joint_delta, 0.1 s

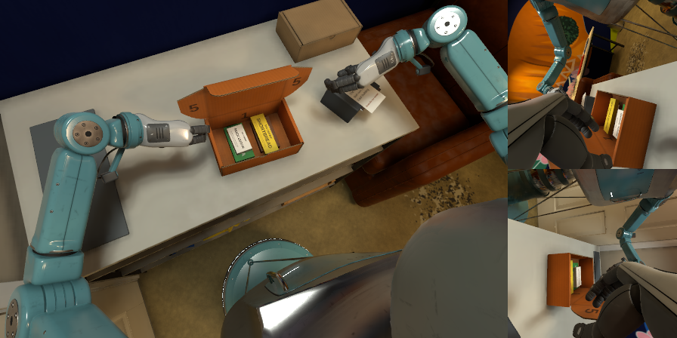R joints 51 49 -36 88 109 -75 -114, 532 -220 918, 50 39 -78, -53 85 9, 36, tips 15 21 124, 21 72 126, 4 73 125. L joints 39 41 -26 101 95 -72 -88, 493 163 895, 40 -33 -85, 33 92 -20, 38, tips 16 -21 124, 21 -73 125, 4 -73 125. Torso joints 271. Base. Camera 207 145 1454, 28 -17 -95, -30 -95 8

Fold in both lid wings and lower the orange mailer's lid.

R615393470290499340283501t500500500i500500500m500499500 L569485507379568398286501t500500500i500500500m500500500
